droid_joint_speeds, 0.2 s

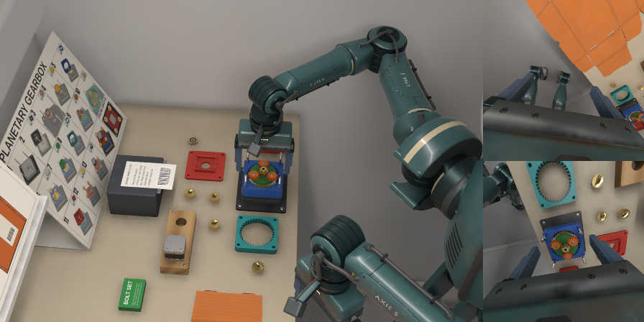R joints 83 118 -82 121 -86 90 -51, 222 -518 109, 0 0 -100, 80 -59 0, 96. L joints 113 1 -89 79 112 -96 79, 410 -73 247, 0 0 -100, 0 -100 0, 110. Torso joints 321. Base. Camera 877 372 1268, -39 -58 -72, -84 54 2

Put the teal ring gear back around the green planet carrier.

[-0.12, -0.44, 0.02, 0.22, -0.06, -0.11, 0.66, 0.03, 0.00, 0.00, 0.00, 0.00, 0.00, 0.00, 0.00, 0.00, -0.001, 0.000, 0.000, 0.00]
